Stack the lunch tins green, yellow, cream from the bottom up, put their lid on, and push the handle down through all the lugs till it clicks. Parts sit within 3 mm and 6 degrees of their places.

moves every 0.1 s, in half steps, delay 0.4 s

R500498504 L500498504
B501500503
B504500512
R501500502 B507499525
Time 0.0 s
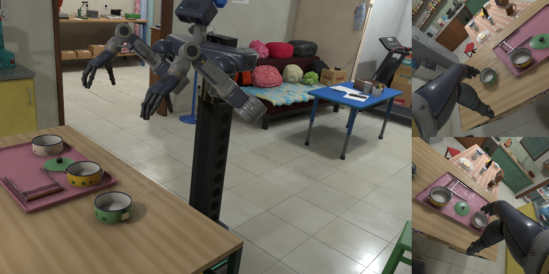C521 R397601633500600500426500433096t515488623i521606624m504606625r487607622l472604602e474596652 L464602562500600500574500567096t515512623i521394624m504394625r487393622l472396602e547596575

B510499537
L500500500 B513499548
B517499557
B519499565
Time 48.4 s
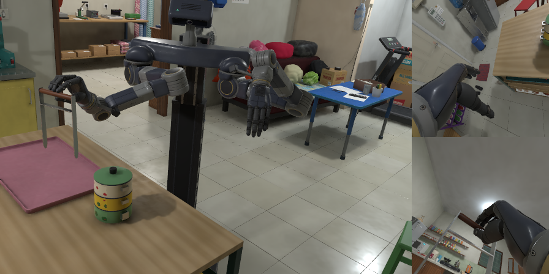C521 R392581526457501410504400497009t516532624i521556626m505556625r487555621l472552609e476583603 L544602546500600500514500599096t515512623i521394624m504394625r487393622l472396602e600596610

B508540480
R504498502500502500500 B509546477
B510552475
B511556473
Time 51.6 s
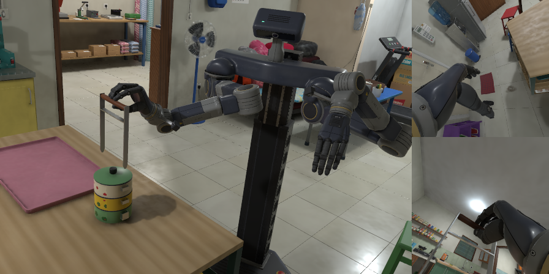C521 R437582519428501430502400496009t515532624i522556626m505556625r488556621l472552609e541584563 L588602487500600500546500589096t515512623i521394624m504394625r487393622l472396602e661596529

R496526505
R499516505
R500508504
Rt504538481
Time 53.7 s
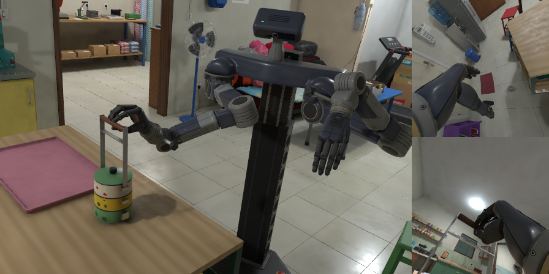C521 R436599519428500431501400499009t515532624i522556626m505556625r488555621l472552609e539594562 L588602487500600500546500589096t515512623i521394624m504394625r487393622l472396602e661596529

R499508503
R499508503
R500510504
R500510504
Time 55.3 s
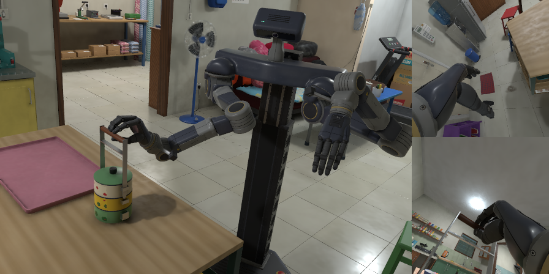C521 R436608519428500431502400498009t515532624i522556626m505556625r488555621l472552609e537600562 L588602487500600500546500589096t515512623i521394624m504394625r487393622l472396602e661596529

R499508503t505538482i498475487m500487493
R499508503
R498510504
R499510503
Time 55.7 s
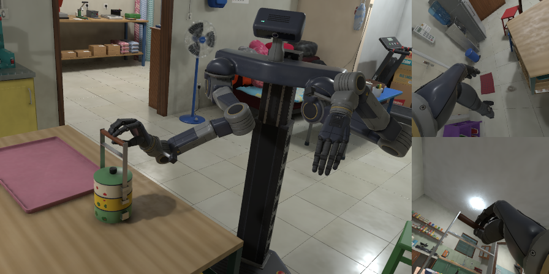C521 R437611519428500431502400498009t515532624i522556626m505556625r488555621l472552609e536601562 L588602487500600500546500589096t515512623i521394624m504394625r487393622l472396602e661596529

R499510503
R500508504
R500508504e492500498
R499510503
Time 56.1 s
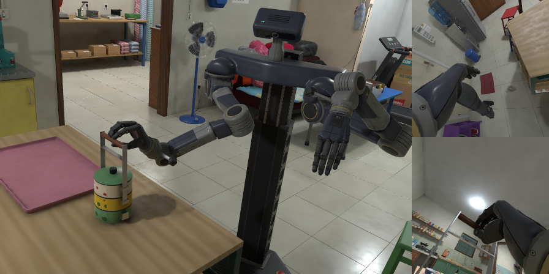C521 R436613519428500431502400498009t515531624i520556625m503556625r488555621l472552609e536603562 L588602487500600500546500589096t515512623i521394624m504394625r487393622l472396602e661596529

R499510503
R499508503
R499508503
R499508503
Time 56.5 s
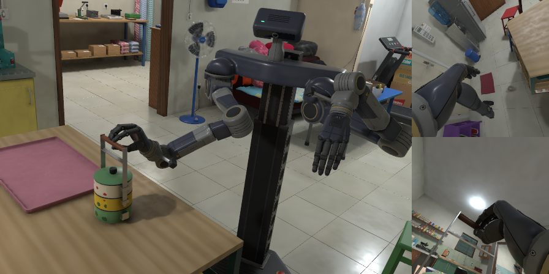C521 R436615519428500431502400498009t515531624i520556625m503556625r488555621l472552609e535604562 L588602487500600500546500589096t515512623i521394624m504394625r487393622l472396602e661596529

R499508503
hold
hold
hold
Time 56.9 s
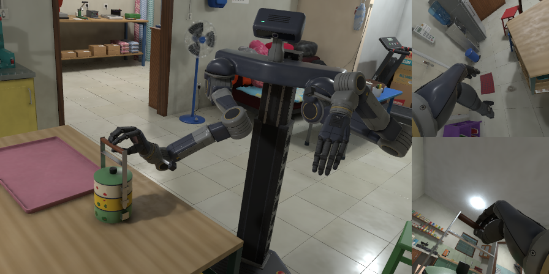C521 R436618519428500431502400498009t515531624i520556625m503556625r488555621l472552609e534605562 L588602487500600500546500589096t515512623i521394624m504394625r487393622l472396602e661596529

R500500504
R500502504501498502500
R501506502502496503500t504538481r500499500
R501508502
R499508503
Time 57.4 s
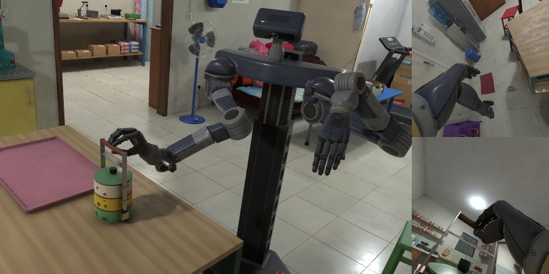C521 R436618519428500431502400498009t515531624i520556625m503556625r488555621l472552609e534606562 L588602487500600500546500589096t515512623i521394624m504394625r487393622l472396602e661596529

R498508504500500500500
R498510504
R499510503
R499510503
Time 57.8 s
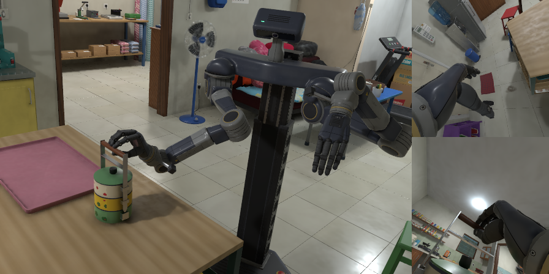C521 R437620519429500429503400497009t515531624i520556625m503556625r488555621l472552609e533608562 L588602487500600500546500589096t515512623i521394624m504394625r487393622l472396602e661596529

R499508503
R500508504
R500508504
R499504503
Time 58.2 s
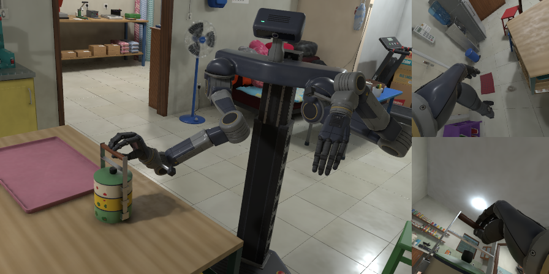C521 R437622519429500429503400497009t515531624i520556625m503555625r488555621l472552609e533610563 L588602487500600500546500589096t515512623i521394624m504394625r487393622l472396602e661596529

hold
hold
R499500503t502529489i500480491m502490495
Rt500511497i500493497m501497498
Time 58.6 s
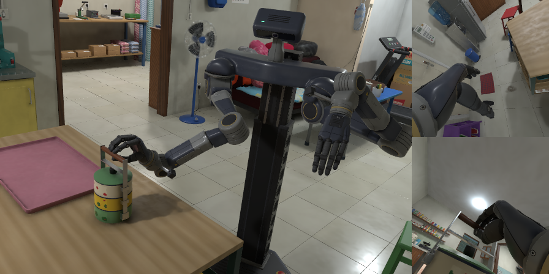C521 R437624519429500429503400497009t515531624i520556625m503555625r488555621l472552609e532611563 L588602487500600500546500589096t515512623i521394624m504394625r487393622l472396602e661596529

Rt500499500i501501500m500501500r500501500l500501500
R499500503500500500500t501498500i502502500m499502500r500502500l500503500
Rt501497499i501503500m499503500r500504500l500504500
Rt500497499i500504500m499504500r500505500l500505500
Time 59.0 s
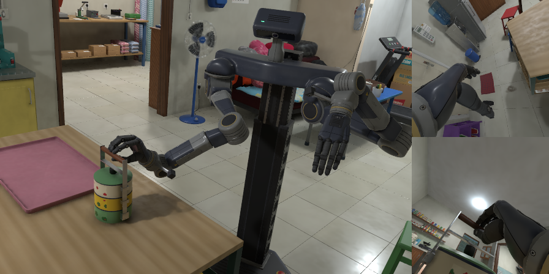C521 R437624519429500429504400497010t514531624i517556625m504556625r488555621l472552609e532611563 L588602487500600500546500589096t515512623i521394624m504394625r487393622l472396602e661596529

Rt500498500i501506500m500506500r500507500l500511500
Rt500501500m501505500l500509500
Rt500503501l500507500
R496500500l500503500
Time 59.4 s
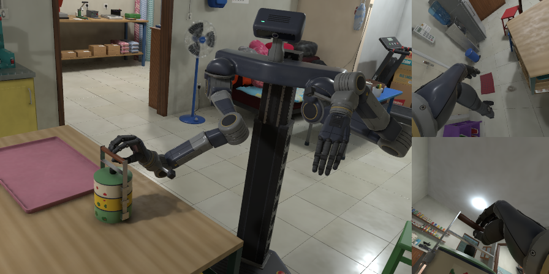C521 R437624519429500429504400497018t515527624i520560625m503560625r488559621l472557609e532611563 L588602487500600500546500589096t515512623i521394624m504394625r487393622l472396602e661596529

R493502497r500501501
R495508499
R497514502t500501500
R498518504
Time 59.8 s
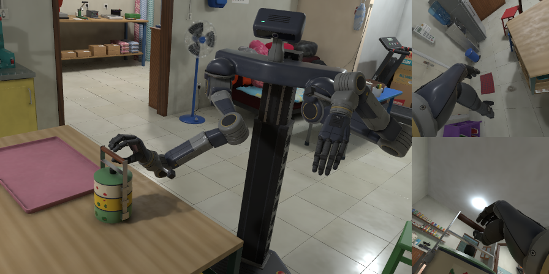C521 R436625518429500429504400497020t515528625i521564625m504564625r488564621l472566609e532611563 L588602487500600500546500589096t515512623i521394624m504394625r487393622l472396602e661596529

R499520503
R499526503i500497500e487512501
R497530502m501496500r500497499e487510501
R496534500i500492499m501493499
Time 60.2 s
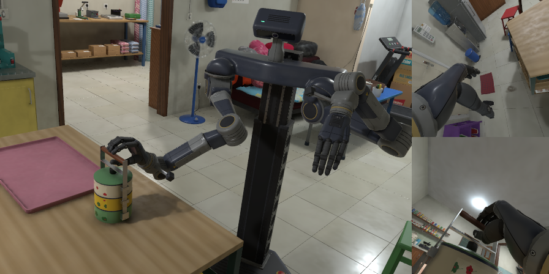C521 R436627518429499429504400497021t515529625i521566626m504565625r488565622l472566609e531613563 L588602487500600500546500589096t515512623i521394624m504394625r487393622l472396602e661596529

R496536500i500489497m501490498r500492497
R496534500i500486496m501488496r500489497
Rt499494501i500483496m501485495r501487496
Rt499493501i500481495m501483494r501485496
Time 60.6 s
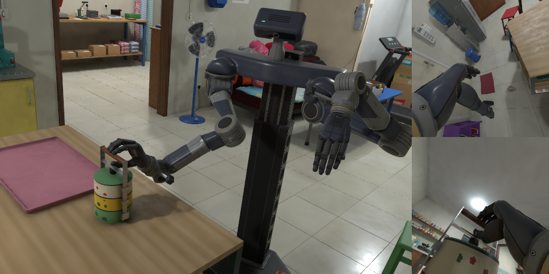C521 R436629518429497429506400499024t515534624i521573627m504573628r487572623l472566609e528615563 L588602488500600500546500589096t515512623i521394624m504394625r487393622l472396602e661596529

Rt499492501i500479495m500482494r501484495
Rt499485501i500483495m500486494r501488495l500505500
R496526500t499481501i500485495m501488494r501491495l500508500
R496522500t499479501i500486494m501489493
R496516500t499478501i500486495
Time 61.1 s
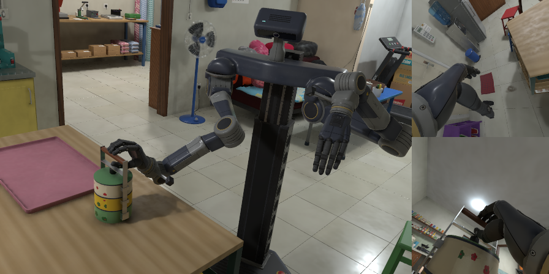C521 R436629518429497429506400499024t515534624i521573627m504572628r487572623l472566609e528615563 L588602488500600500546500589096t515512623i521394624m504394625r487393622l472396602e661596529

R496510500t499477501l500501500
R497504502t499477501r501495498
R498500504t499478501i499490497m500494497
R501498506t499479501i499493498m500496498r501499499
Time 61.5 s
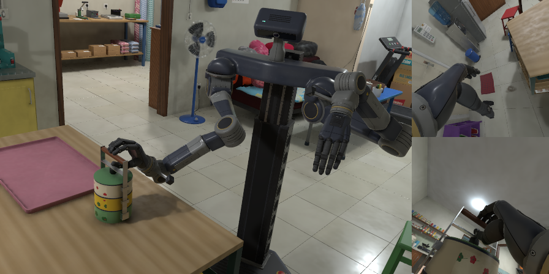C521 R436629518429498429505400498024t516531623i522571625m504570625r487570620l472574609e529614563 L588602488500600500546500589096t515512623i521394624m504394625r487393622l472396602e661596529

R507496512t499481501i499496499m500499500r500505503
R517498525t500497501i500503502m500504503r499501503l500493500
R529498536t500504500i500503502
R537488541i500506502m500506503r499500501l500497500e535486504
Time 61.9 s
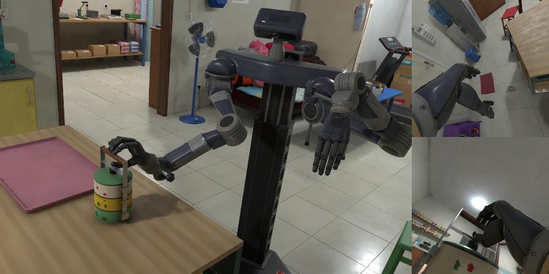C521 R436626518429500429504400497027t515520623i521563623m504563621r488564618l472574609e531612563 L588602487500600500546500589096t515512623i521394624m504394625r487393622l472396602e661596529

R539474542t500503500i500509501m500508502r500507501l500506500e537476503
R539460542t500498500i500511501m500509501r500511500l500511500
R538450540i500509500m500507500r500510500
R531454535i500505500m500504500
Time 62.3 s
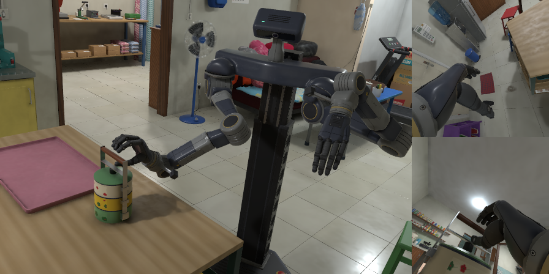C521 R442625524429500429503400497032t515519624i521565624m504567624r487566621l472568609e537610564 L587602487500600500546500589096t515512623i521394624m504394625r487393622l472396602e661596529

R521468527r500502500
R511484514
R503494505
hold
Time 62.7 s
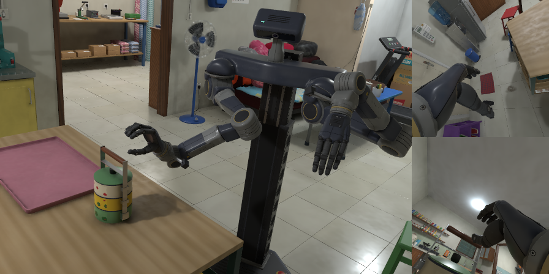C521 R450616532429500429503400497044t515518624i521576625m504576625r487577622l472579609e546604565 L588602487500600500546500589096t515512623i521394624m504394625r487393622l472396602e661596529

hold
hold
hold
hold
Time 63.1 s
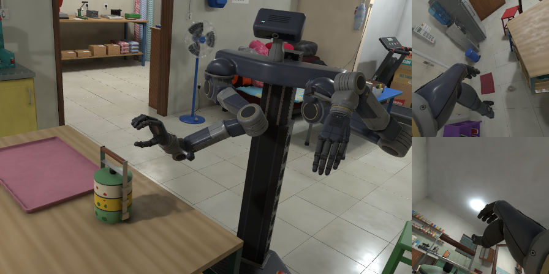C521 R452613534429500429504400497044t515517624i521577625m504577625r487577622l472579609e548603566 L588602487500600500546500589096t515512623i521394624m504394625r487393622l472396602e661596529

hold
hold
hold
hold
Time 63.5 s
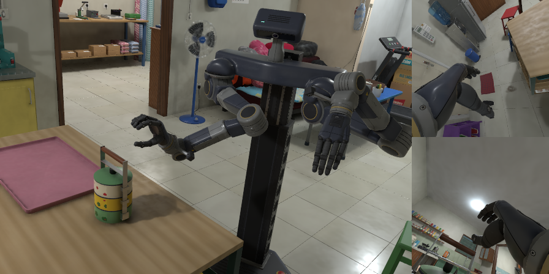C521 R452613534429500429504400497044t515517624i521577625m504577625r487577622l472579609e548603566 L588602487500600500546500589096t515512623i521394624m504394625r487393622l472396602e661596529

hold
hold
hold
hold
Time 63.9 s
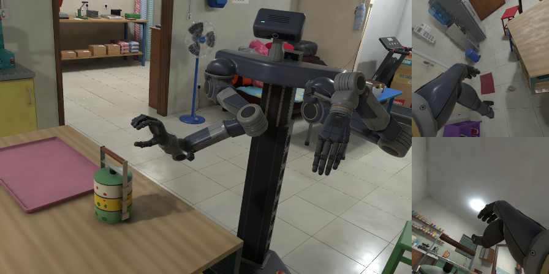C521 R452613534429500429504400497044t515517624i521577625m504577625r487577622l472579609e548603566 L588602487500600500546500589096t515512623i521394624m504394625r487393622l472396602e661596529

done
